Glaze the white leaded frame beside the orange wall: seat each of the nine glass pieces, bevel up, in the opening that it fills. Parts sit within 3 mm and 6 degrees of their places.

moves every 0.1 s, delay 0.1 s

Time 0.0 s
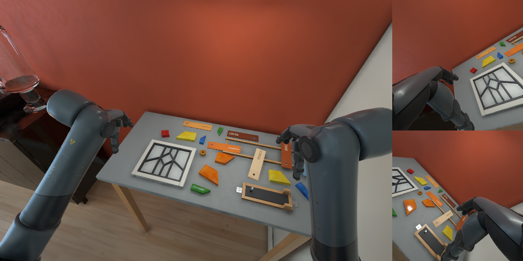C545 R564598326500600500506500600096t517487622i529606624m506607625r482607621e571622251 L437609356499600500494500400096t517513622i529394623m506393625r482393621e407611263

hold
B505500503
B518500510
B534501520
B546501528
B551501530
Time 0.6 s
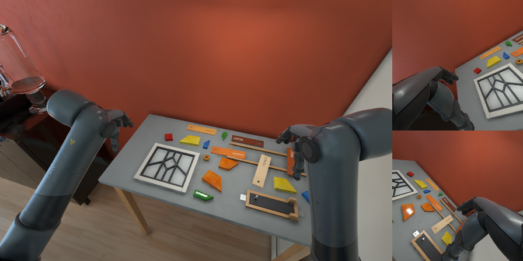C544 R563597326500600501506499600096t517487622i529606624m506607625r482607621e571622249 L436608356499600501494501400096t517513622i529394623m506393625r482393621e407611263

L498502503 B549501528
R499499498 B540501524
L500497495 B525501515
L501497495
hold
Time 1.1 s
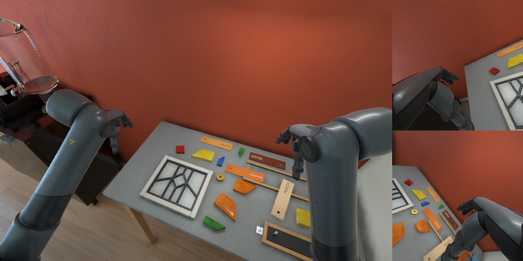C545 R563598325500600499506500600096t517487622i529606623m506607625r482607621e571622249 L436609355499600499494499400096t517513622i529394623m506393625r482393621e407611261

R502498495
hold
hold
hold
hold
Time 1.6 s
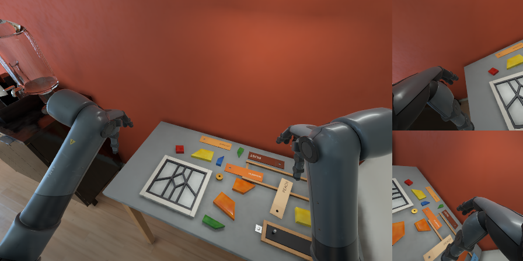C544 R564598325500600500506500600096t517487622i529606623m506607625r482607621e571622251 L437609356499600500494500400096t517513622i529394623m506393625r482393621e407611263

hold
hold
hold
hold
Rr500497501
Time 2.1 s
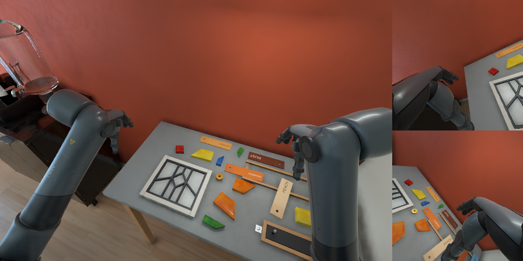C545 R564598325500600500506500600096t517487622i529606623m506607625r482607621e571622251 L437609356499600500494500400096t517513622i529394623m506393625r482393621e407611263

Rr502477499
Rr505443481
Rr504440456
Rr502462451
hold
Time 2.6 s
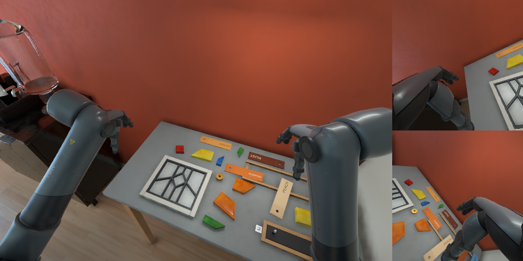C544 R564598325500600500506500600096t517487622i529606623m506607625r487544591e571622251 L437609356499600500494500400096t517513622i529394623m506393625r482393621e407611263

Rr500498488
Rr500500494
R499503500t500504501i500497501m500496500
R497511503500502500500t500509502i499491501m500491500
R494522506500505500500t500511501i499489501m500488500
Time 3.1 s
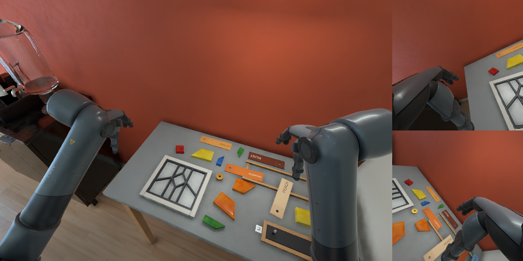C544 R563598326500600500506500600096t517488622i529605624m506606625r487540568e571622250 L437609356499600500494500400096t517513622i529394623m506393625r482393621e407611263

R489536509500507500500t500512501i499488500m500488500
R486547512500509500500t500509500m500493500
R484555514500511500500t500510501m500495500r500500499e495504472
R482559515500512500500t500502500i500498500r500500499e499502477
R482561515501512500500t500504500i500498500m500498500e502501484
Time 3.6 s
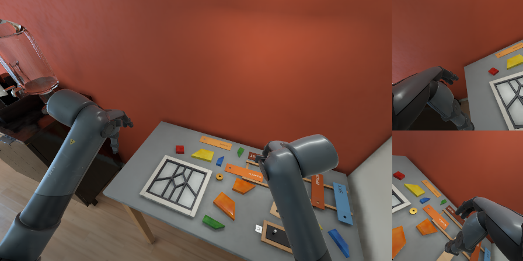C544 R557622332500600499523501597068t517506624i528590625m506591625r487540567e569625238 L437609356499600500494500400096t517513622i529394623m506393625r482393621e407611263

R483560515501512500500t500514499i499492500m500493499r500500498e496502491
R484557515500512500500t500500499i500498500m500497500r500500501e495501498
R484551514501510501500m500499500r500500501e501499505
R488539510501508501500e502499505
R493525506500505500500t500497500
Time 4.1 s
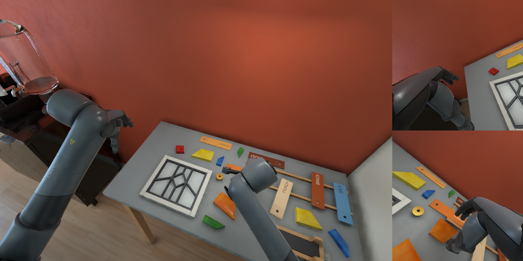C545 R548650339500600500541500591061t517509623i527586625m506587624r487540566e568625235 L437609356499600500494500400096t517513622i529394623m506393625r482393621e407611263

R497511503
R499503501
hold
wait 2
R501507499501501500500t500502500i500499500m500499500
R502514499501502500500t500506500i500495500m500495500
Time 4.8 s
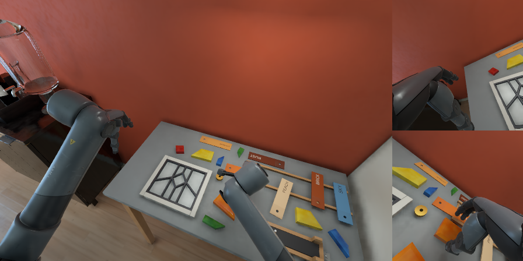C545 R546657341500600500545500589064t517506623i527587625m506587624r487540567e567625236 L437609356499600500494500400096t517513622i529394623m506393625r482393621e407611263

R501516499t500506500
R500514499t500505500i500495500m500495500
R500510499t500505500i500495500m500495500
R500506499499500501500t500499500i500495500m500495500
Rm500495500
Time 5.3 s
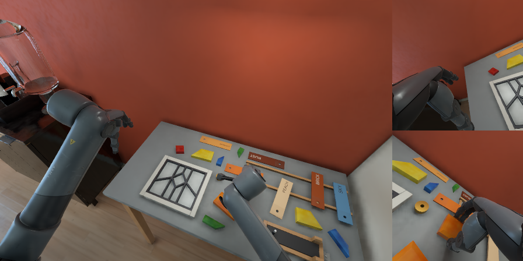C544 R547663341500600501547499588052t517512623i527582625m506581624r487540567e567625235 L437609356499600500494500400096t517513622i529394623m506393625r482393621e407611263

Rm500500501
Ri500495500m500501500
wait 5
Rt500501500i500500501
Rt500507500i500497500m500497500r500500499
Rt501513499i500494500m500494499r500500497
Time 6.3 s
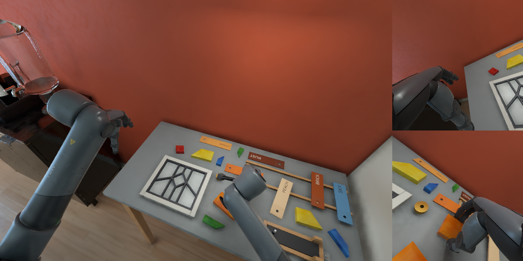C544 R547663341500600502547498588052t517511623i527581625m506579625r487540567e567625235 L437609356499600500494500400096t517513622i529394623m506393625r482393621e407611263

Rt501514499i499492499m500493499
Rt500506499i500494499m500496499r500500497
Rt500503500i500496500m500497499r500500497
Ri500498500m500496499
Rt500505500r500501498
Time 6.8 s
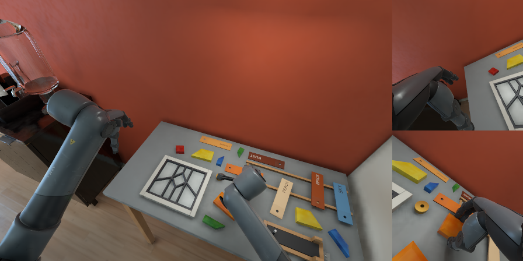C544 R547663341500600501547499588048t517515623i527579624m506579624r487540562e567625235 L437609356499600500494500400096t517513622i529394623m506393625r482393621e407611263

R500502499
R500496499t500507500i500496500m500495500r500501499
R498488498499498500500
R493478498500494500500i500496500m500494500r500500499
R486475497500488500500t500505499i500496499m500496499
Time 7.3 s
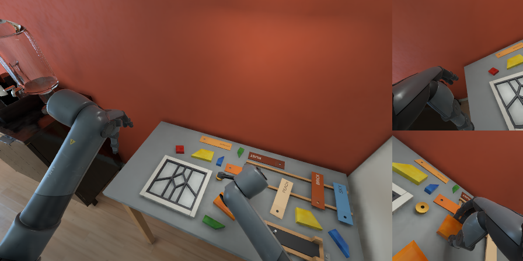C545 R546660340500600500545500589039t517520623i526576625m506575624r487542560e567625235 L437609356499600500494500400096t517513622i529394623m506393625r482393621e407611263

R478476496500481500500t500506499i500495500m500496500
R477482496500480500500t500499500i500500501m500500501r500499507
R487492498500489500500t500496501i500501501m500502501
Ri500501500
hold
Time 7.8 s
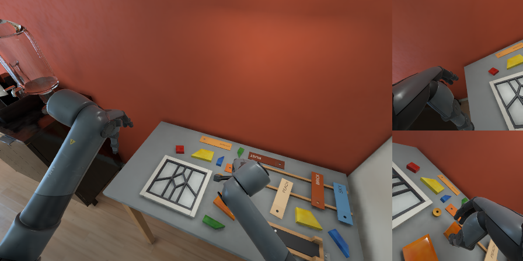C545 R537651339500600500521500598036t517521623i526574625m506573625r487540566e570625236 L437609356499600500494500400096t517513622i529394623m506393625r482393621e407611263

R501499500
R504494501500502500500
R508487503500505500500
R514479506500508500500
R519473508500511500500
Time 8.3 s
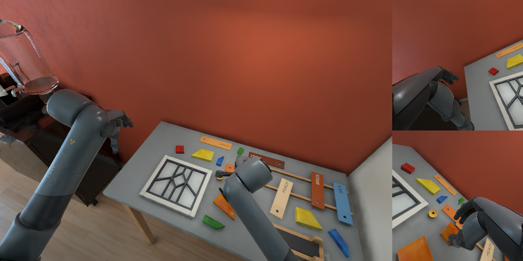C544 R540647340500600500526500597037t517520624i526574625m506573625r487540567e570625237 L437609356499600500494500400096t517513622i529394623m506393625r482393621e407611263

R521469510500512500500
R520470509500511500500
R516476507500509500500
R511484504500506499500
R506492502500503499500
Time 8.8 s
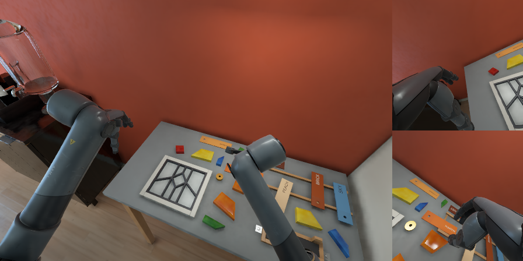C545 R550633344499600500544500590037t517520624i526574625m506573625r487540567e567624245 L437609356499600500494500400096t517513622i529394623m506393625r482393621e407611263

hold
hold
hold
B500500495
B500500483
L501500500 B500500465
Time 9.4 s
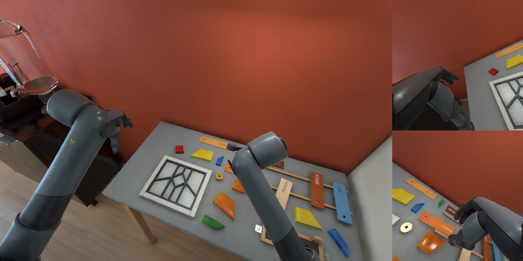C545 R551632344500600500545500589037t517520624i526574625m506573625r487540567e567624247 L437609356499600500494500400096t517513622i529394623m506393625r482393621e407611262

R502500500 B500500448
L503499501 B500500437
R502500499 B500500433
R501500499 L501500500 B501500433
R500499499500501500500 B501500438
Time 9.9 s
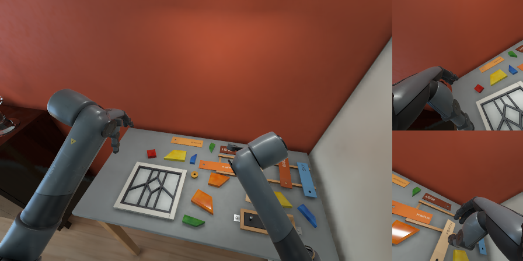C545 R551632344500600500545500589037t517520624i526574625m506573625r487540567e567624246 L437609356499600500494500400096t517513622i529394623m506393625r482393621e406611263

B501500448
R499500500 B500500462
L499499499 B501500479
R498500500
R497499501500499500500 L497500499
